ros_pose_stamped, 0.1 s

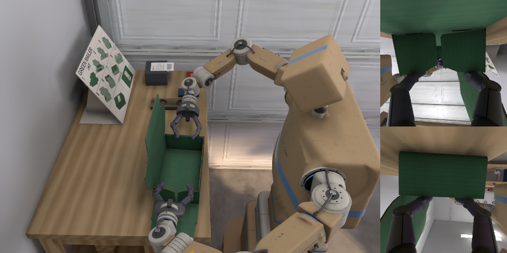R 454 -128 903, 0 95 -30, -100 0 -1, 46, tips 0 -31 146, 0 31 147. L 463 116 897, -2 -98 -20, 100 -2 2, 74, tips 0 45 146, 0 -45 147. Base. Camera 352 833 1825, 6 -74 -67, -100 -9 1
right_pose: {position: {x: 0.4535, y: -0.1284, z: 0.9035}, orientation: {x: -0.574, y: 0.567, z: 0.415, w: 0.420}}
right_gripper: {position: 0.0458}
right_thumb: {thumb_x: 0.0000, thumb_y: -0.0309, thumb_z: 0.1456}
right_index: {index_x: 0.0000, index_y: 0.0314, index_z: 0.1466}
left_pose: {position: {x: 0.4629, y: 0.1158, z: 0.8973}, orientation: {x: 0.559, y: 0.539, z: -0.446, w: 0.446}}
left_gripper: {position: 0.0738}
left_thumb: {thumb_x: 0.0000, thumb_y: 0.0453, thumb_z: 0.1458}
left_index: {index_x: 0.0000, index_y: -0.0450, index_z: 0.1467}
base: {forward: 0.0000, left: 0.0000, turn_left: 0.000}

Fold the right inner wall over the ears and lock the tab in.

right_pose: {position: {x: 0.4532, y: -0.1295, z: 0.8934}, orientation: {x: -0.573, y: 0.573, z: 0.414, w: 0.415}}
right_gripper: {position: 0.0461}
right_thumb: {thumb_x: 0.0000, thumb_y: -0.0316, thumb_z: 0.1459}
right_index: {index_x: 0.0000, index_y: 0.0309, index_z: 0.1469}
left_pose: {position: {x: 0.4617, y: 0.1161, z: 0.8927}, orientation: {x: 0.557, y: 0.541, z: -0.448, w: 0.444}}
left_gripper: {position: 0.0792}
left_thumb: {thumb_x: 0.0000, thumb_y: 0.0470, thumb_z: 0.1456}
left_index: {index_x: 0.0000, index_y: -0.0487, index_z: 0.1464}
base: {forward: -0.0001, left: 0.0000, turn_left: 0.000}
